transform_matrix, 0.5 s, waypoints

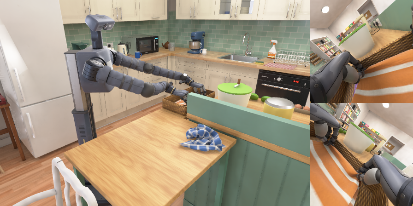R 666 46 64, 46 -12 -88, 83 -31 47, 0, tips 17 40 124, 22 53 127, 4 45 124, -12 47 122, -27 49 109. L 794 172 62, 34 -32 -88, -71 53 -47, 0, tips 11 -41 122, 21 -51 126, 5 -55 124, -13 -47 122, -28 -49 109. Base. Camera 428 -1376 679, -1 92 -40, 100 0 -2
right matrix: 0.332 0.826 0.455 0.666 0.942 -0.314 -0.117 0.046 0.046 0.468 -0.883 0.064; gripper: 0.000; thumb: 0.017 0.040 0.124; index: 0.022 0.053 0.127; middle: 0.004 0.045 0.124; ring: -0.012 0.047 0.122; little: -0.027 0.049 0.109
left matrix: -0.620 -0.707 0.340 0.794 -0.783 0.532 -0.323 0.172 0.047 -0.466 -0.883 0.062; gripper: 0.000; thumb: 0.011 -0.041 0.122; index: 0.021 -0.051 0.126; middle: 0.005 -0.055 0.124; ring: -0.013 -0.047 0.122; little: -0.028 -0.049 0.109
base: 0.000 0.000 0.000

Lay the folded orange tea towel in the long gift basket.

right matrix: 0.331 0.826 0.455 0.666 0.942 -0.313 -0.117 0.046 0.046 0.468 -0.883 0.065; thumb: 0.017 0.056 0.117; index: 0.020 0.043 0.122; middle: 0.004 0.048 0.123; ring: -0.013 0.052 0.122; little: -0.029 0.054 0.110
left matrix: -0.620 -0.707 0.341 0.793 -0.784 0.531 -0.322 0.173 0.046 -0.467 -0.883 0.063; thumb: 0.017 -0.052 0.117; index: 0.020 -0.042 0.121; middle: 0.005 -0.055 0.123; ring: -0.013 -0.052 0.122; little: -0.028 -0.054 0.110
base: 0.000 0.000 0.001
